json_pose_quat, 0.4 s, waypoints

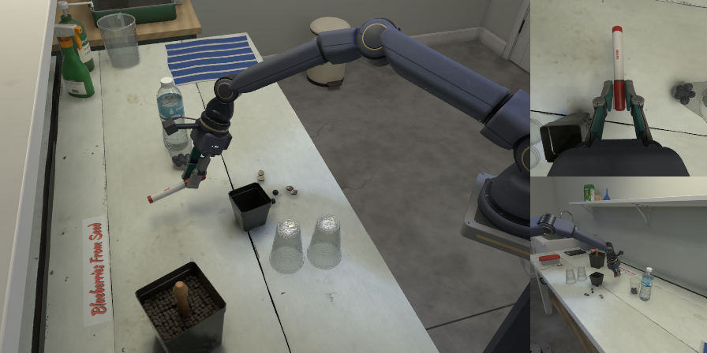R 736 115 83, 26 37 -89, 82 -57 0, 19. Camera 231 700 771, 35 -65 -67, -88 -48 0
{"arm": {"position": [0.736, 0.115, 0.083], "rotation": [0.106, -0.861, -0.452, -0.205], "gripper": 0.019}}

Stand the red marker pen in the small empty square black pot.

{"arm": {"position": [0.701, 0.099, 0.137], "rotation": [0.017, -0.840, -0.541, -0.027], "gripper": 0.000}}
